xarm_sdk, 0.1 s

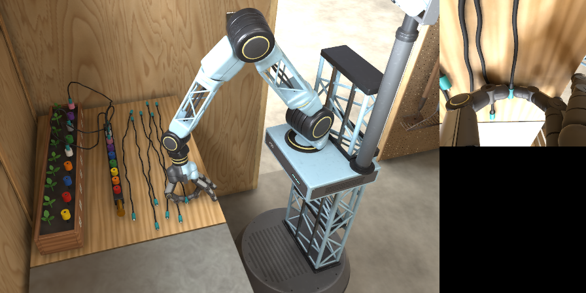R 550 2 884, -5 20 -98, -100 6 6, 5, tips 0 -18 156, 30 117 163, 0 10 159, -30 100 173. Base. Camera 822 1015 2073, -28 -70 -66, -93 36 2
arm.set_servo_cartesian([550.3, 1.5, 884.2, 176.5, 11.6, -94.0])
arm.set_gripper_position(26)
arm.move_thumb(0.0, -18.1, 156.5)
arm.move_index(30.3, 117.0, 163.3)
arm.move_middle(0.0, 9.8, 159.1)
arm.move_ring(-30.3, 100.2, 173.3)
base.move(0.0, 0.0, 0.0)

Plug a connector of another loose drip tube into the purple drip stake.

arm.set_servo_cartesian([550.1, 2.5, 899.3, 176.7, 11.8, -94.0])
arm.set_gripper_position(0)
arm.move_thumb(0.0, 6.5, 140.2)
arm.move_index(30.3, 109.2, 168.7)
arm.move_middle(0.0, -26.5, 128.8)
arm.move_ring(-30.3, 94.9, 175.6)
